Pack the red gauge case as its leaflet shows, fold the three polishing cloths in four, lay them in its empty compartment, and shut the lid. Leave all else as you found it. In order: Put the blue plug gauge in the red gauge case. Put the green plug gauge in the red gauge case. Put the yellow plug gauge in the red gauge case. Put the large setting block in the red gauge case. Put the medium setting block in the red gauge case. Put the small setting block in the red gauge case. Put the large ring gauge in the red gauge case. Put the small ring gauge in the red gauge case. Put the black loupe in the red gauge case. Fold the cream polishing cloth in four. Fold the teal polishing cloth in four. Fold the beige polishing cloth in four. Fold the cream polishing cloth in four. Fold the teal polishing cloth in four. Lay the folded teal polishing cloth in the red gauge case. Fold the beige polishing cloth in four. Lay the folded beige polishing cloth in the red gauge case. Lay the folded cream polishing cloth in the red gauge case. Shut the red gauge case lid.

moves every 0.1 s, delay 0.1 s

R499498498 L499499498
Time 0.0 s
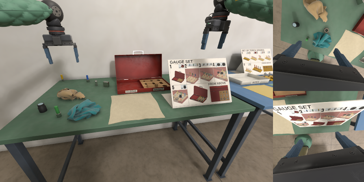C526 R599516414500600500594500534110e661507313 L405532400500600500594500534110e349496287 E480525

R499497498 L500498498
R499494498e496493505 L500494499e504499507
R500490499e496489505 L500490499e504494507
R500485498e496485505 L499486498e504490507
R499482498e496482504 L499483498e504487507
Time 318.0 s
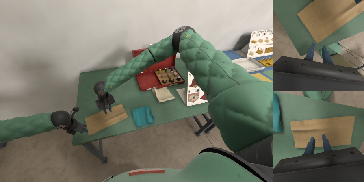C549 R446679354503599485419494442025e553562382 L417680322515598515596490474025e311577251 E486549

R473499496498503496500 L503500500496484501500
R474500496498503496500 L503501500496484501500
R474500496499503496500 L503501500496484501500
R473500496499503496500 L503501500496484500500
R473500496499504496500 L502501501496484500500
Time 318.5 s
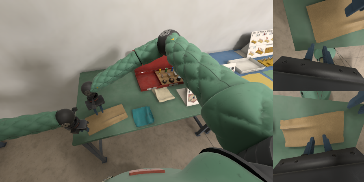C549 R431679352510598481415499447028e536566380 L417681322510599511599490505028e313581255 E486549

R473500496499504496500 L502501501496483501500
R473500497498503496503 L503501500496483501503e504503511
R474500497498503497500 L503501500496484501500
R475501496499503497500 L503502501496485501500
R476503495499503497500 L503503500496486501500
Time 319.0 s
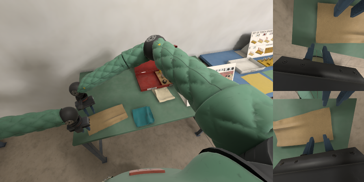C549 R416681351516596477412504452031e520571376 L418683323506600505593493535031e315583259 E486549

R480507495500502498500 L502507500497489501500
R486512494500501498500 L502511501499493500500
R490517493 L502515501
R493519493 L502516501
R496517495 L501515501
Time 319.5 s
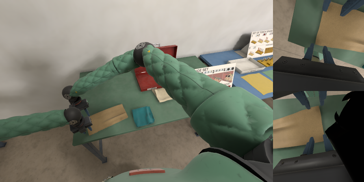C549 R408689348519595476411506454031e510577372 L419690324505600503589494546031e318588261 E486549

R498514497 L501513501
R500511498 L501510500
R501509498 L501508499
R501506499 L501506499
R501503499 L501503499
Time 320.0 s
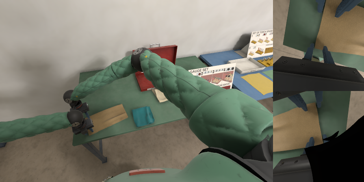C549 R407695347519595476411506454031e508582370 L419696324505600503589494546031e319591261 E486549

R501501500 L501501499
hold
hold
R502498499
L502499499
R502501500 L503502499e502498507
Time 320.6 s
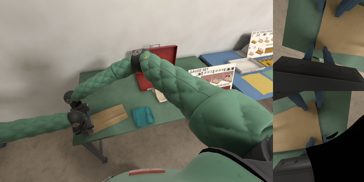C549 R407696347519595476411506454031e508582370 L419697324505600503589494546031e319591261 E486549

R501504501500500501500 L503504499499500500500e503501507
R501504500 L503504500e503503505
R501502500 L502503500
R501501499 L501502499
R502501499
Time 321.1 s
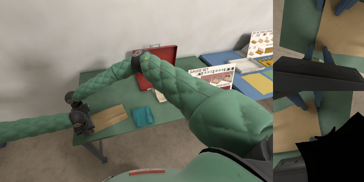C549 R407698348518595476411505454031e508584369 L419699324505600502589494546031e319592263 E486549

R501500499 L501500499
hold
hold
hold
R502500499501500499494 L501500499500500500492
L501500499501500499500
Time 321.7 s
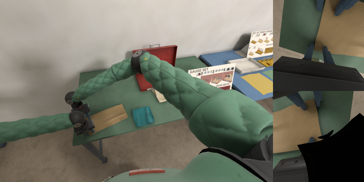C549 R407698348518595476411506454031e508584369 L419699325505600503589494546031e319592263 E486549

R502500499501500499492 L501500499501500499492
R502500499501500498500 L500500499501500499492
R501500499501500498492 L501501499501500499492
L501501499500500499500
R502500500500500499495 L502501499500500499500
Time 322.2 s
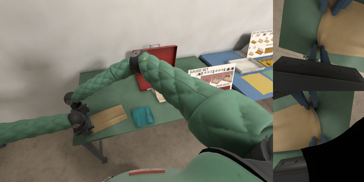C549 R407698348521595478412509454016e506583369 L419699325508600504588491546013e319592262 E486549

hold
R501500499
L501501499
hold
R501498499 L501499499
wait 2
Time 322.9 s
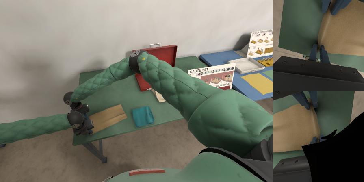C549 R407698348522595478412510454011e506583369 L419699325509600504588490546012e318592261 E486549

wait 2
R501500499 L502500499
R501501499500500500495 L501501499500500500495
L501501499
hold
R501502499500500500503 L501501499500500500503
